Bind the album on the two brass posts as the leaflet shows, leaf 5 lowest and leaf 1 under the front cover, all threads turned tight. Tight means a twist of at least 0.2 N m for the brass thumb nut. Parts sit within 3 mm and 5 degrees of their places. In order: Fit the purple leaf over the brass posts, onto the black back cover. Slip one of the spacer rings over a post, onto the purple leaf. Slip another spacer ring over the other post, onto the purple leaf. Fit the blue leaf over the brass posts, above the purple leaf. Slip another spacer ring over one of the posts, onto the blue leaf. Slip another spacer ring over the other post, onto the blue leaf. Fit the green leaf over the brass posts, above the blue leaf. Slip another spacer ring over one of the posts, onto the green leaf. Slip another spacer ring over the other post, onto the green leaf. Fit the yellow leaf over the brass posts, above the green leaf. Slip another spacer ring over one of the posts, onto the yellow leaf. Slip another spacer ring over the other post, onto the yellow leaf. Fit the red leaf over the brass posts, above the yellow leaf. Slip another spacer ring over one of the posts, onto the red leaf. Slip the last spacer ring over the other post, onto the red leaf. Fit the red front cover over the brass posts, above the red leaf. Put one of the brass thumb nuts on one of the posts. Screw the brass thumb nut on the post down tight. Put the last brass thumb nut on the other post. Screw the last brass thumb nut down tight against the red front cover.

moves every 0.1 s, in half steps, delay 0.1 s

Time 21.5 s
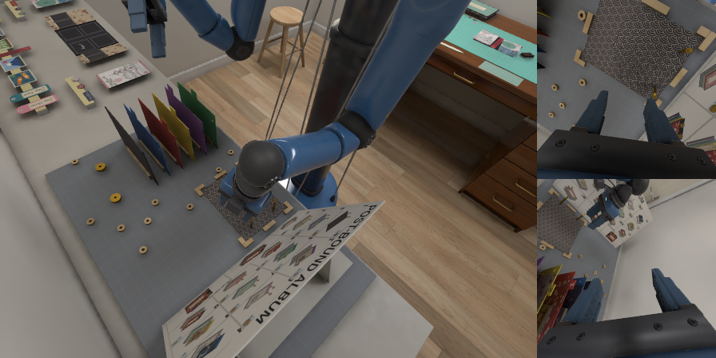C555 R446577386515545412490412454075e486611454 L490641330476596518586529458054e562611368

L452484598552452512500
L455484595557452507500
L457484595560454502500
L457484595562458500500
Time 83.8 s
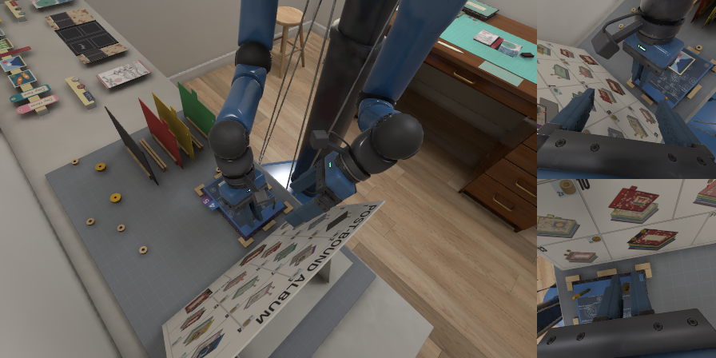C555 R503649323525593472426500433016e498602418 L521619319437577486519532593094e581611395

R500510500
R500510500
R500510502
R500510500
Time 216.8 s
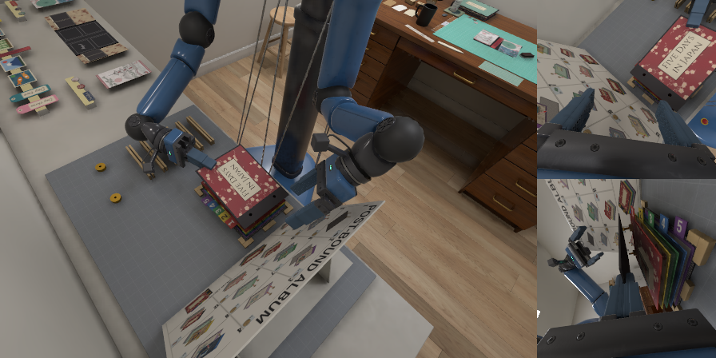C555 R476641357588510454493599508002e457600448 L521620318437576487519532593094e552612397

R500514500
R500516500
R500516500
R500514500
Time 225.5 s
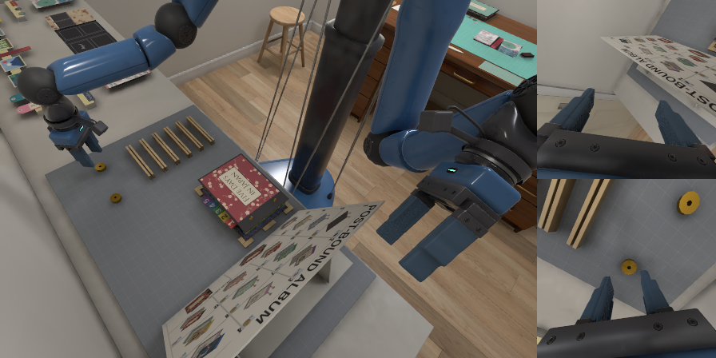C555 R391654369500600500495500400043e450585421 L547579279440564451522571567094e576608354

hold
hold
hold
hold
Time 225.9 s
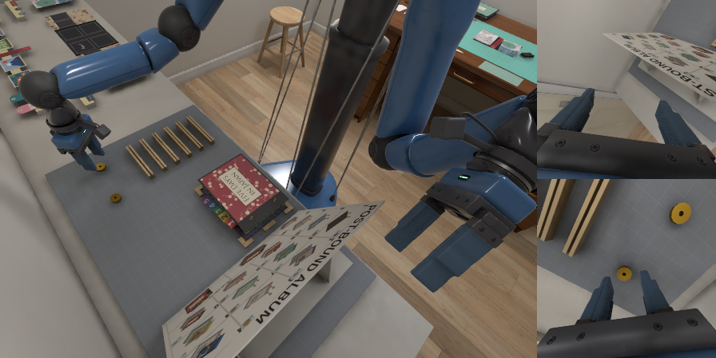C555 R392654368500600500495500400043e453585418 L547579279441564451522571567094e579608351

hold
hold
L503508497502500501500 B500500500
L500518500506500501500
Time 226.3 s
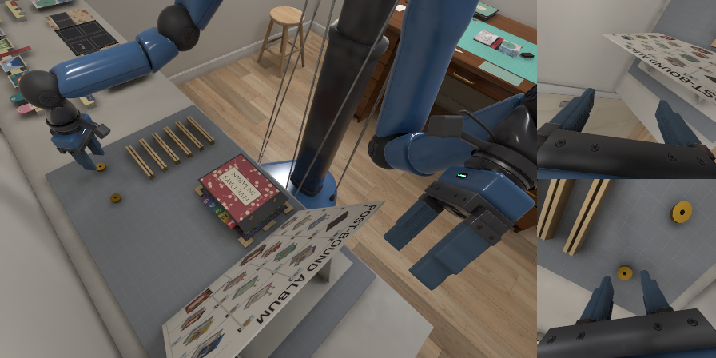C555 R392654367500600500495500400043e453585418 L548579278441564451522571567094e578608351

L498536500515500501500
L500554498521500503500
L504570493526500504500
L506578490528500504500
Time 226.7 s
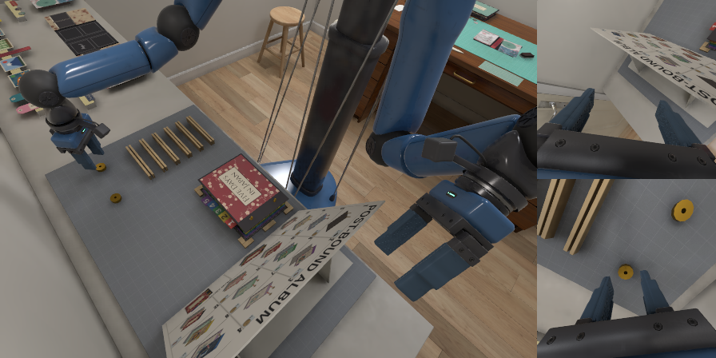C555 R391654368500600500495500400043e453585419 L548589278439569460521562575094e578608353

L506574492525500502500
L505562495523500503500
L502542500517500502500
L500522500508500500500
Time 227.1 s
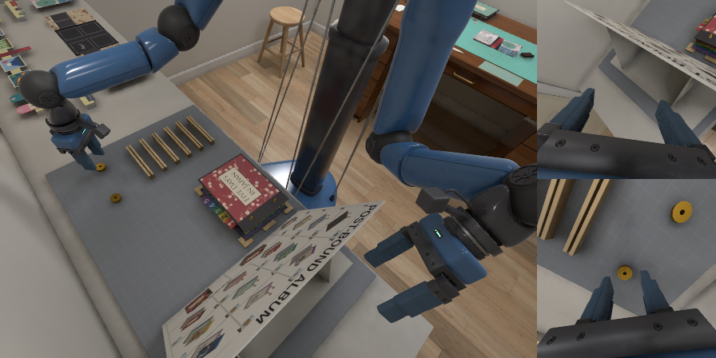C555 R392654368500600500495500400043e453585419 L549604276438574474520547586094e578609355

L500508500
hold
hold
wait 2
L502500500
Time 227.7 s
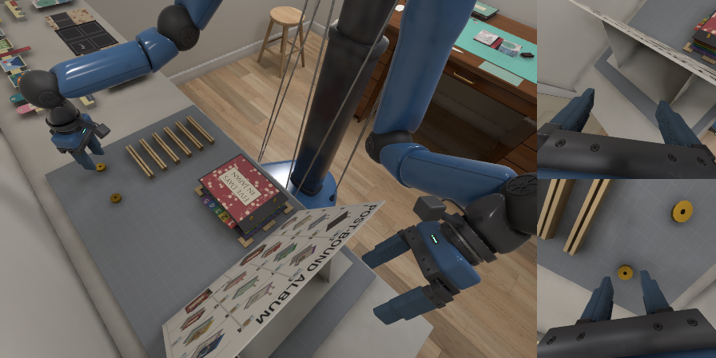C555 R392654368500600500495500400043e453585419 L549606276438574475520546587094e578609355

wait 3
R500504502
R500510502
R503522503
R502530501
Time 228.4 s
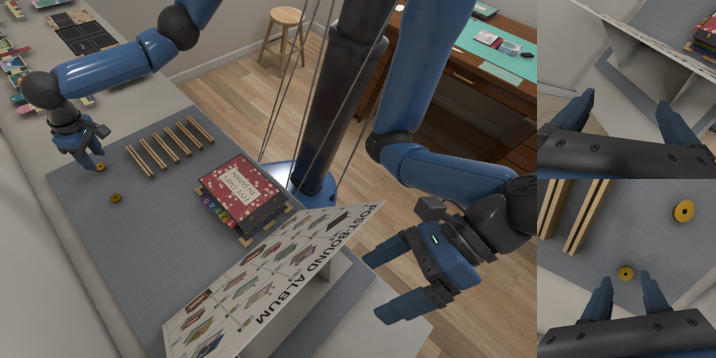C555 R392655368500600500495500400043e453585419 L549606276438574475520546587094e578609355

R502530501
R500524502
R500516500500498502500
R500508500
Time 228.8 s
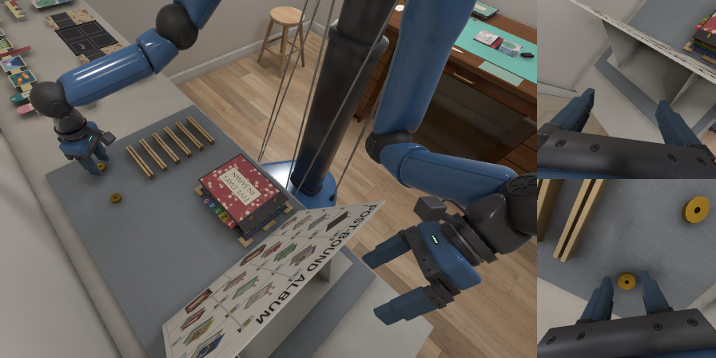C555 R392661368500600500495500400043e452584418 L549606276438574475520546587094e578609355

R500502500500500500500
hold
hold
R500500502500500500472
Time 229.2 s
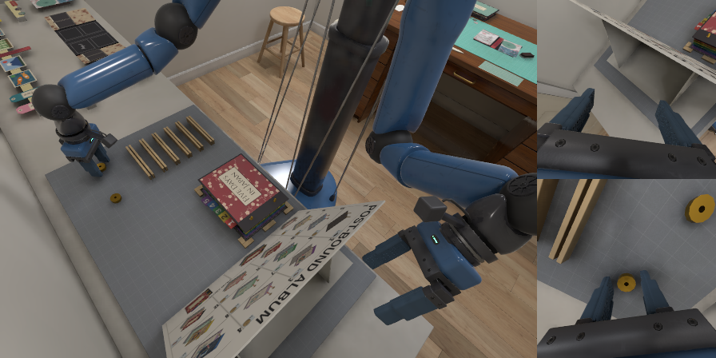C555 R392662368500600500495500400043e452583418 L549606276438574475520546587094e578609355

hold
hold
hold
hold
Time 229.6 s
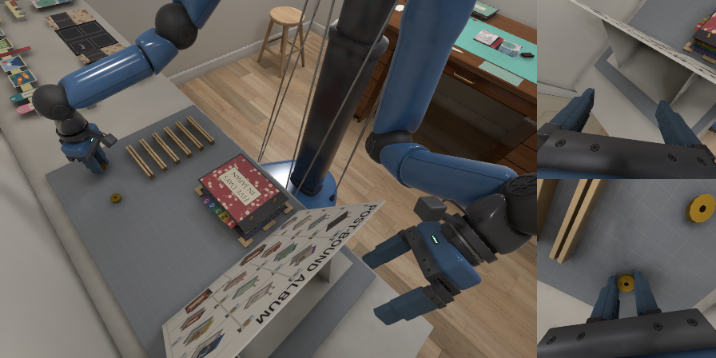C555 R392662368499600500495500400024e452583418 L549606276438574475520546587094e578609355

hold
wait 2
R500494500
R502486500
R505472497502496500500
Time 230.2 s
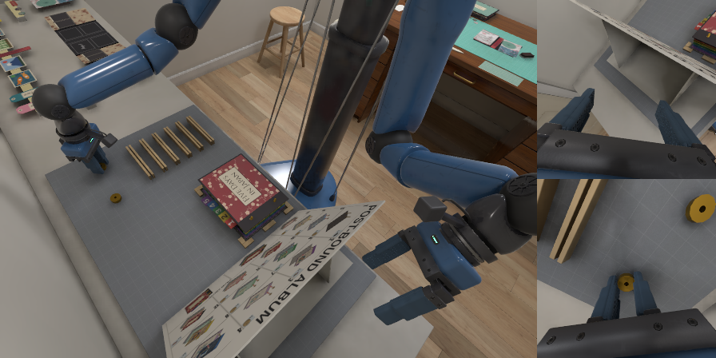C555 R392662368500600500495500400024e452584418 L549606276438574475520546587094e578609355

R511460495502488500500
R526460490500470500500
R546468485500450500500
R561476479502430500500
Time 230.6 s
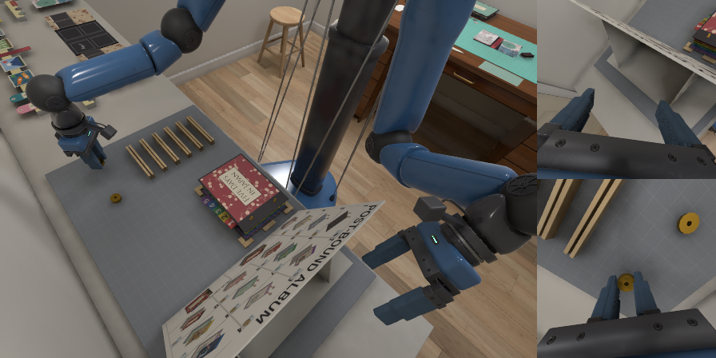C555 R395655367500600500507500400024e455587419 L549606276438574475520546587094e578609355

R572484474501418498500
R576488473500412498500
R578488473500410498500
R578488473500410500500
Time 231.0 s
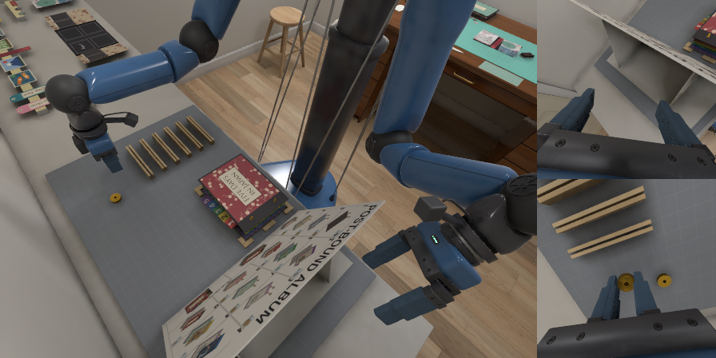C555 R410651361500600500563501422024e465593420 L549606276438574475520546587094e578609355

R578488473500410500500
R578488475502410500500
R576488473501410498500
R576488473500410498500
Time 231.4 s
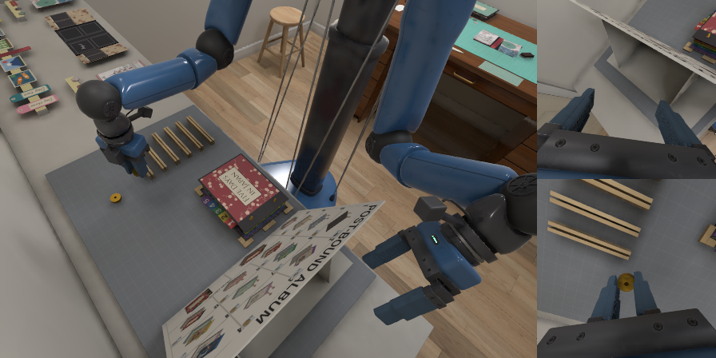C555 R428648355499600501598501481024e474597420 L549606276438574475520546587094e578609355

R578488473500410498500
R578488473500410500500
R578488473500410500500
R578488475500410500500
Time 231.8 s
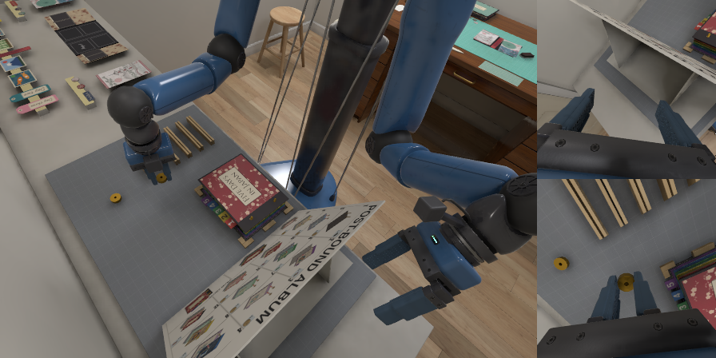C555 R445645349500600500588500548024e481599419 L549606276438574475520546587094e578609355

R576488473500410498500
R576488473501410498500
R578488473500410500500
R578494473500410500500
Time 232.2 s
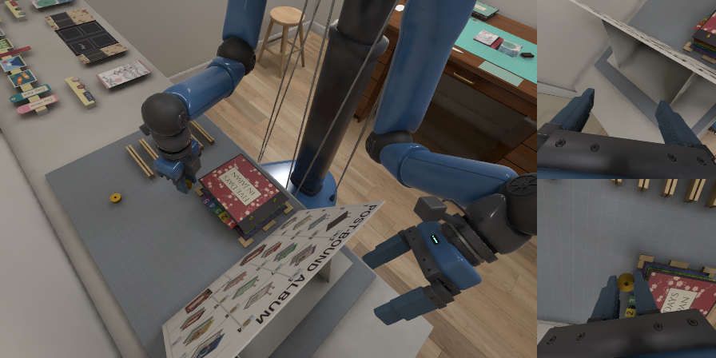C555 R462643343500600501536499593024e488600416 L549606276438574475520546587094e578609355

R578500475500410498500
R578502473500410498500
R578504473500410500500
R578504473500412500500
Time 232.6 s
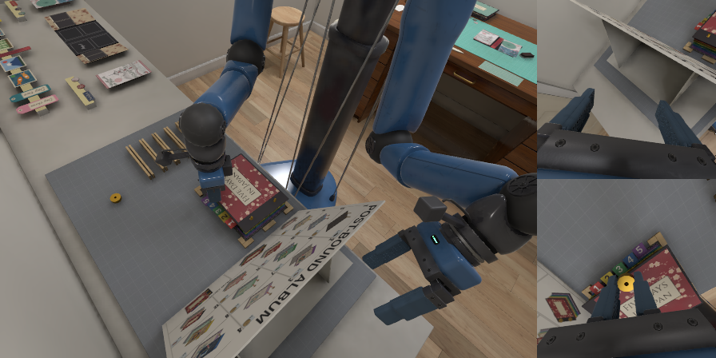C555 R480642337500600501467499594024e494599413 L549606276438574475520546587094e578609355

R576504473500412498500
R571506477500418498500
R561504479500430498500
R542502486500452500500
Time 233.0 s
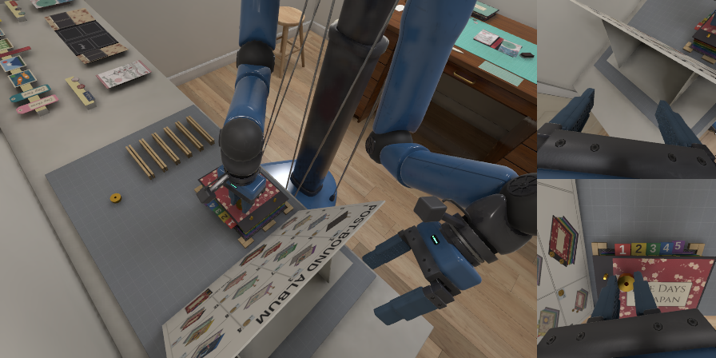C555 R496644331500600501416499554024e501597409 L549606276438574475520546587094e578609355

R523500492500472500500
R510500498
hold
R498500500500500500500
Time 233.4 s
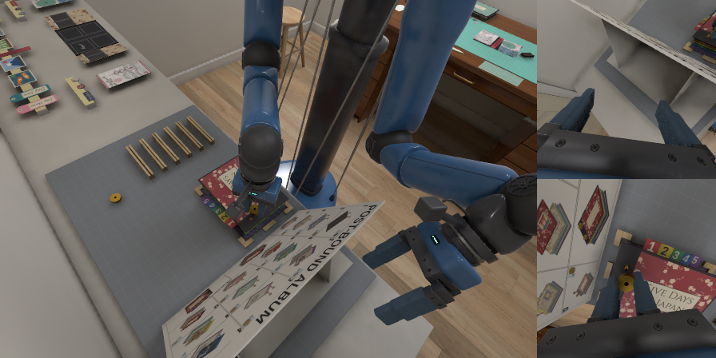C555 R503644328500600501405499531024e503595407 L549606276438574475520546587094e578609355

hold
R500498500
R500498500
R500498498
R497500495
R496502493
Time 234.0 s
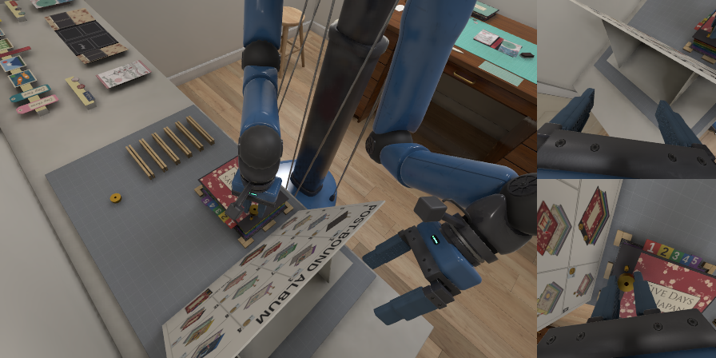C555 R503644328500600501405499531024e503595407 L549606276438574475520546587094e578609355

R494502493
R494502491
R496502491
R496502493
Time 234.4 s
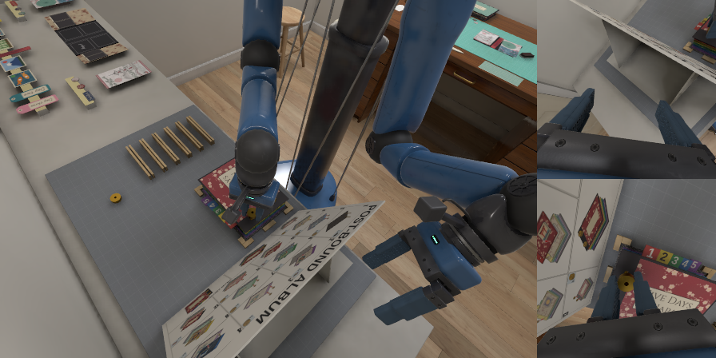C555 R501645326500600501405499531024e503594405 L549606276438574475520546587094e578609355

R497504497
R500506500
R500508500
R500508500
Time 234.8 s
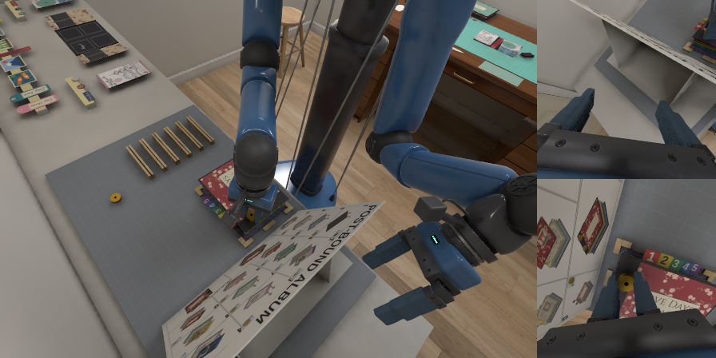C555 R501646325500600501405499531024e502593404 L549606276438574475520546587094e578609355

R500506500
R500506500
hold
R500502502
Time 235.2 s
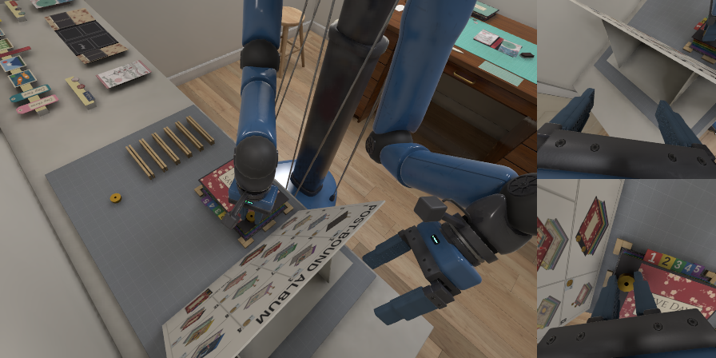C555 R501648325500600501405499531024e502593404 L549606276438574475520546587094e578609355

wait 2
R500502502500546500500
R500502502500592500500
R500502502500604500500
R500502502500606500500
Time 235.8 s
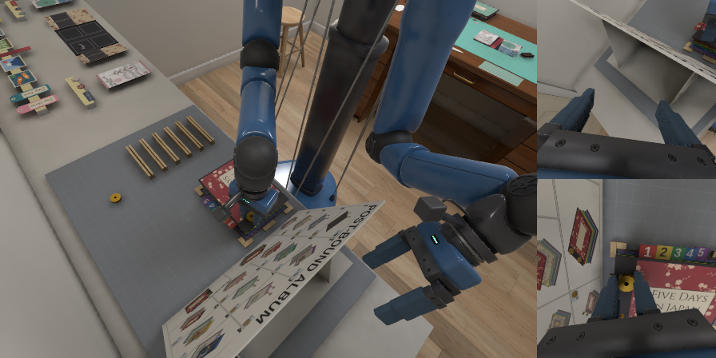C555 R501648325500600500421500561024e502593405 L549606276438574475520546587094e578609355

R500502502500608500500
R500502502500608500500
R500502502500608500500
R500502502500608500500
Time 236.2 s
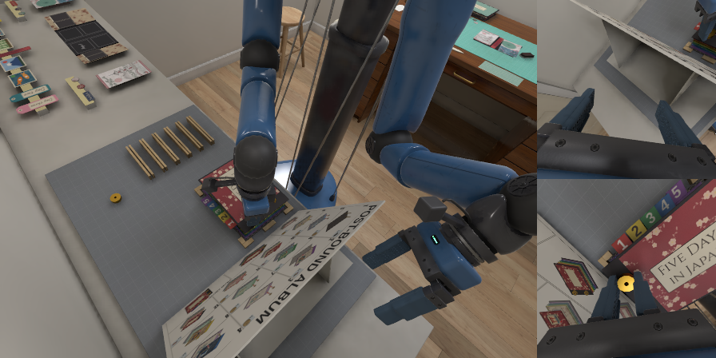C555 R501648325500600500490500600024e502593405 L549606276438574475520546587094e578609355

R500502502500608500500
R500502502500608500500
R500502502500608500500
R500502502500608500500
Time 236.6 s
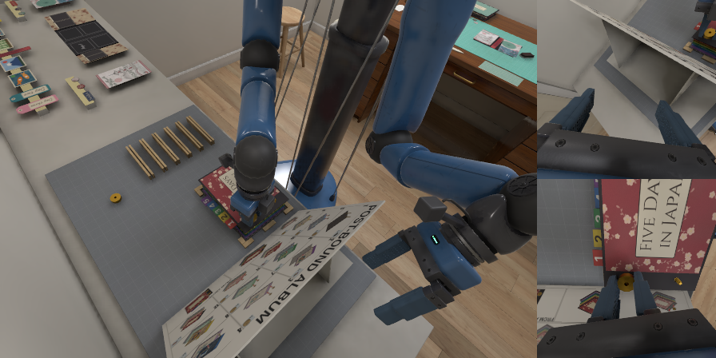C555 R501648325500600500566500575024e502593405 L549606276438574475520546587094e578609355

R500502502500606500500
R500502502500608500500
R500502502500608500500
R500502502502608500500
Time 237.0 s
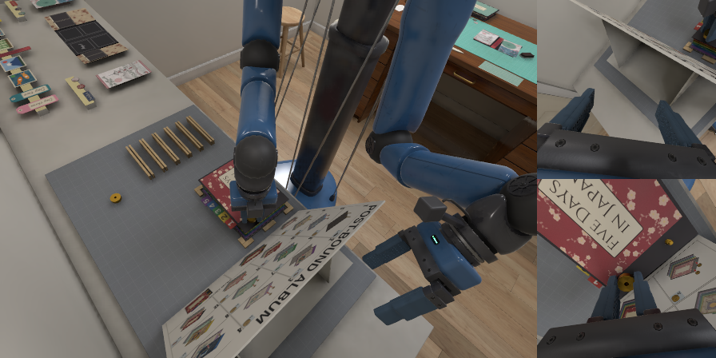C555 R501648325500600500600500502024e502593405 L549606276438574475520546587094e578609355

R500502502502608500500
R500502502500608500500
R500502502500606500500
R500502502500606500500
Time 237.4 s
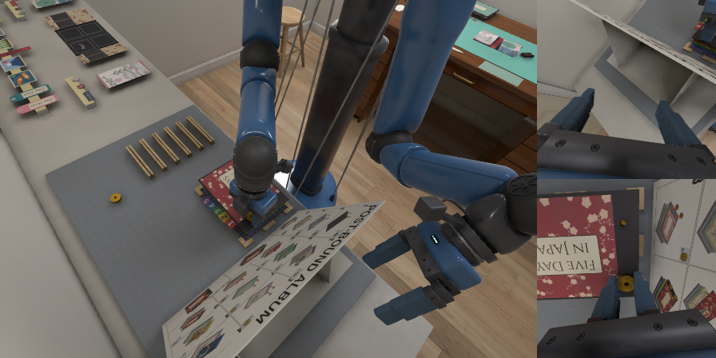C555 R501648325500600500569500428024e502593405 L549606276438574475520546587094e578609355

R500502502500608500500
R500502502500608500500
R500502502500608500500
R500502502500608502500
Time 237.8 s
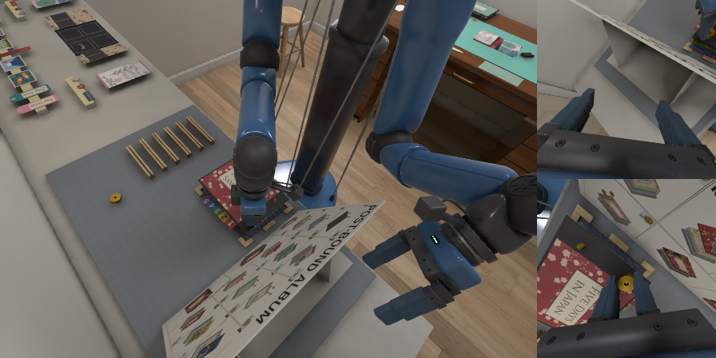C555 R501648325500600500494500400024e502593405 L549606276438574475520546587094e578609355

R500502502500606502500
R500502502500608500500
R500502502500608500500
R500502502500600500512
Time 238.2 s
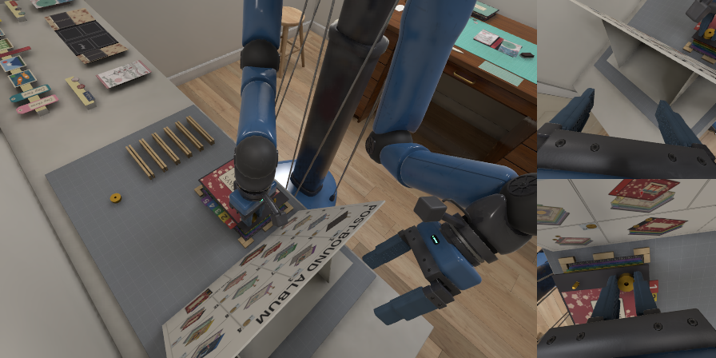C555 R501648325500600500423500436024e502593405 L549606276438574475520546587094e578609355

R500502502500562500500
hold
hold
R500502500500500500500
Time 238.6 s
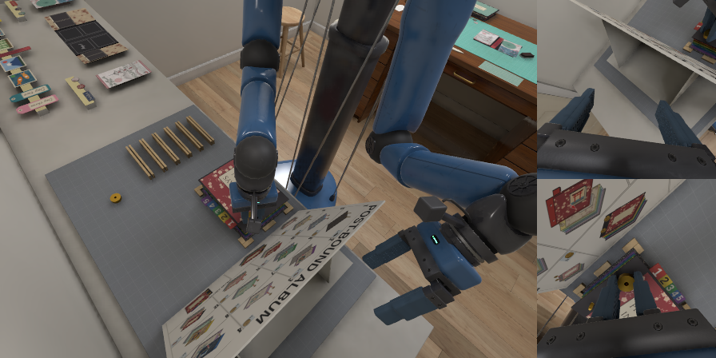C555 R501648325500600500402500479027e502593405 L549606276438574475520546587094e578609355

hold
R500498500500492500500
R500500500500454500500
R500500500500412500500
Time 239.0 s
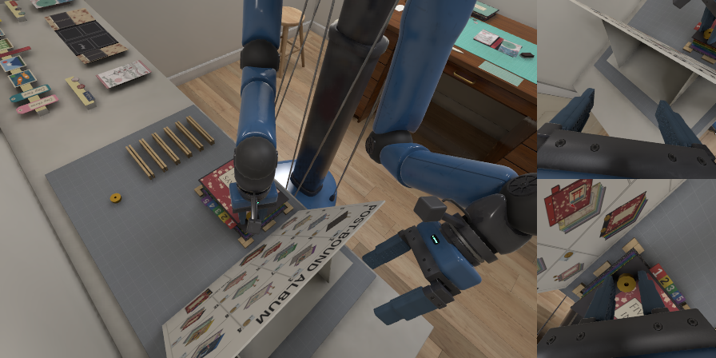C555 R501648325500600501404500472036e502593405 L549606276438574475520546587094e578609355

R500498500500396500500
R500498500500392500500
R500500500500392500500
R500500500501392498500
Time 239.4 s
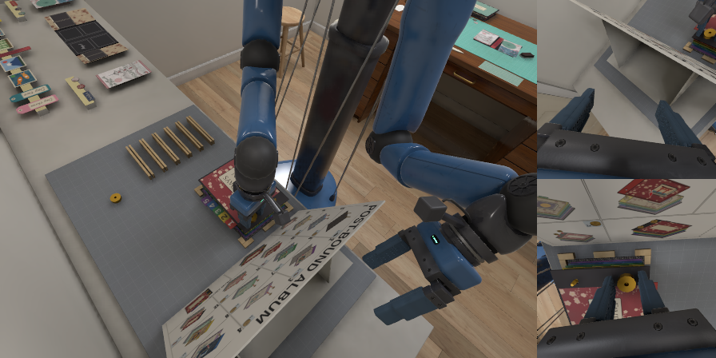C555 R501648325499600500444500417036e502593405 L549606276438574475520546587094e578609355

R500500500501392498500
R500500500500392500500
R500500502500392500500
R500498502500392500500
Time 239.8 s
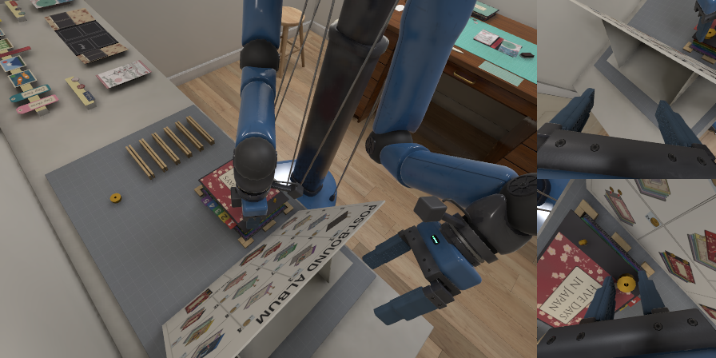C555 R501648325500600501523501403036e502593405 L549606276438574475520546587094e578609355

R500498500500392500500
R500500500500392500500
R500500500500392500500
R500500500500392500500
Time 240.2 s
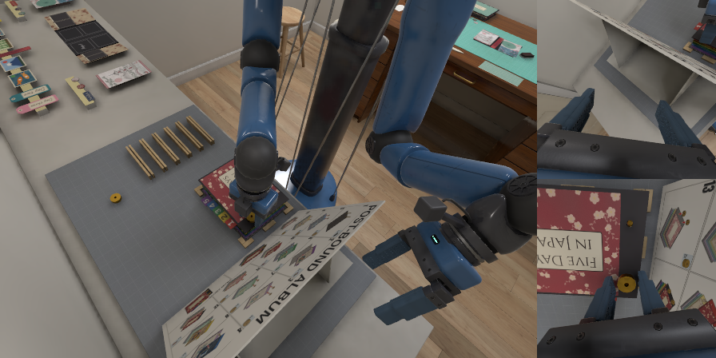C555 R501648325500600500588501452036e502593405 L549606276438574475520546587094e578609355

R500500500502392500500
R500500500502392500500
R500498500500392498500
R500498502500392498500
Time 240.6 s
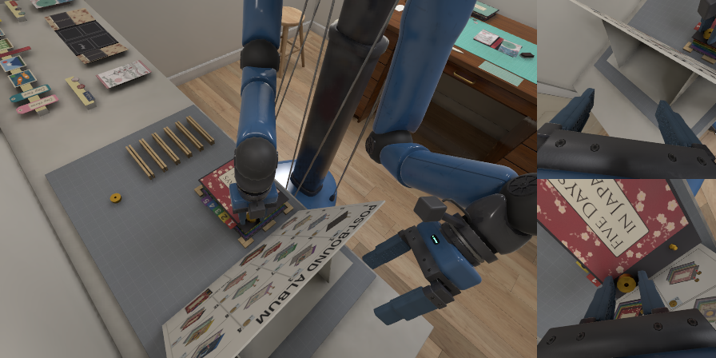C555 R501648325500600501590500543036e502593405 L549606276438574475520546587094e578609355

R500500502500392500500
R500500500500392500500
R500500500500392500500
R500500500500392500500
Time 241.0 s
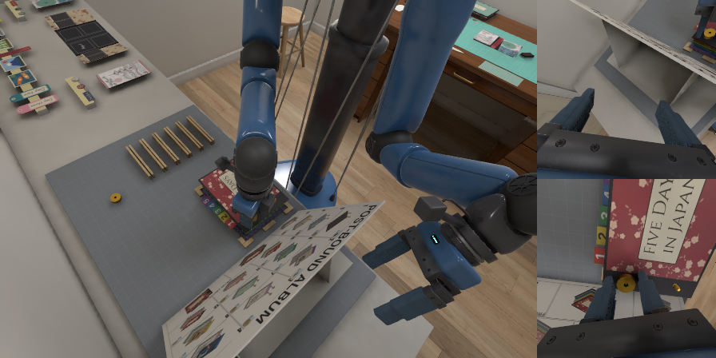C555 R501648325500600501539499592036e502593405 L549606276438574475520546587094e578609355

R500500500500392500500
R500498500500392500500
R500498500500392500500
R500500502500392500500
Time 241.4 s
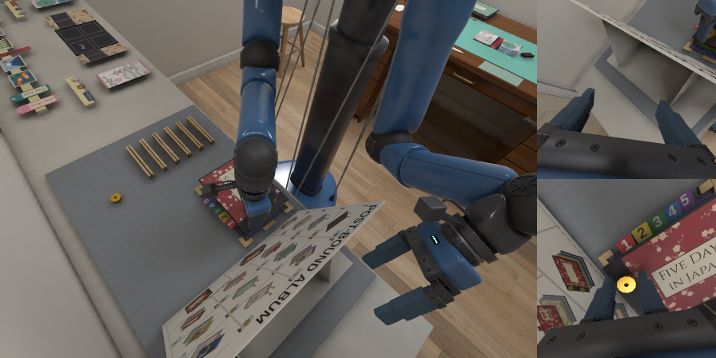C555 R501648325500600501458499591036e502593405 L549606276438574475520546587094e578609355

R500500502500392498500
R500500500500398498500
R500500500500438500500
R500498500500480500500
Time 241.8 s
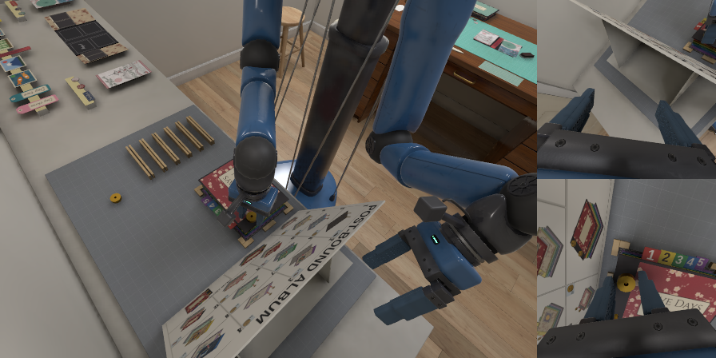C555 R501648325500600500404500527036e502593405 L549606276438574475520546587094e578609355

hold
R500500500500500500479
hold
hold
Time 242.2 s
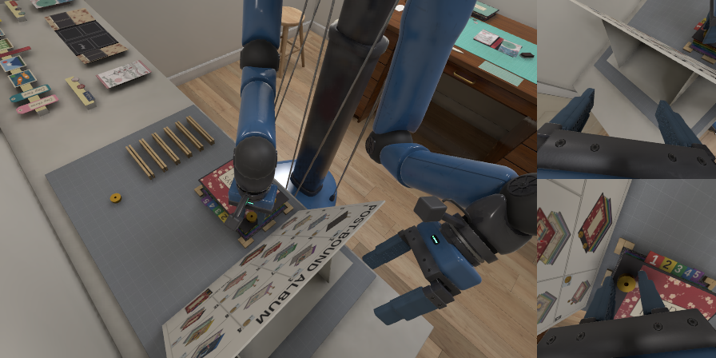C555 R501648325500600501403500523036e502593405 L549606276438574475520546587094e578609355

hold
hold
hold
R500498500500546500500
R500498500500592500500
